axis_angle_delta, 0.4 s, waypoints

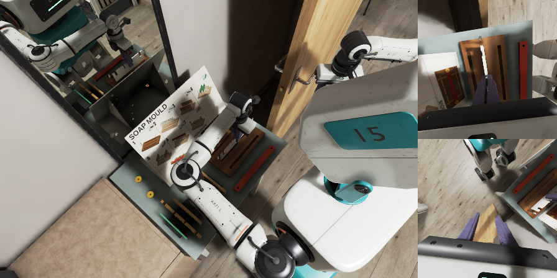R 305 -295 1086, 0 0 -100, 70 71 0, 48. L 452 -17 918, 0 -1 -100, -98 -19 0, 4. Base. Camera 114 339 1856, 39 -25 -89, -62 -78 -5

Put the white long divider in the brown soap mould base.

right position: 0.0 0.0 0.0
left position: 0.0 0.0 -0.3; rotation: -0.03 0.26 0.96 0.1; gripper: 0.0
base: 0.0 0.0 0.0
